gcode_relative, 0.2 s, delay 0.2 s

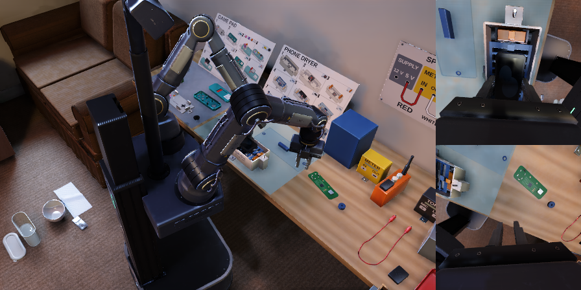R 424 -290 961, 0 0 -100, 66 -75 -1, 23. L 367 15 852, 0 0 -100, -98 -20 0, 57. Base. Camera -296 -962 2010, 34 62 -71, 88 -48 0

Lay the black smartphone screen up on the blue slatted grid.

T2 G91 G1 X-0.1 Y0.0 Z-1.0 A0.0 B0.0 C0.0 S47.4
